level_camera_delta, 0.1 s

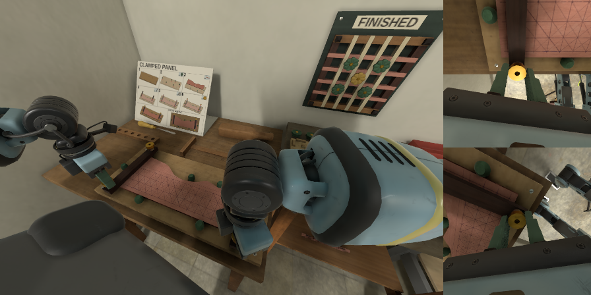R 37 359 117, 0 100 0, 30 0 -95, 29. L -337 358 261, -1 100 -1, 82 0 -57, 29. Base. Head 29 41. Camera 1229, 0 66 75, 100 0 0

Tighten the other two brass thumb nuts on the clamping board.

R500500500500463500515 L500500501500463500514 B500500500
